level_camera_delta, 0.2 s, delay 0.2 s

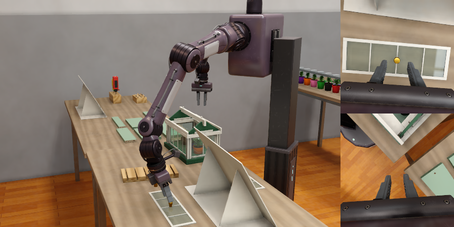R 177 520 2191, 0 100 0, -95 0 30, 26. L -14 682 1357, 29 95 10, 34 0 -94, 44. Base. Camera 732, 0 26 97, 100 1 0

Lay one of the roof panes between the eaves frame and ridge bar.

R500500500 L509526504 B500500500
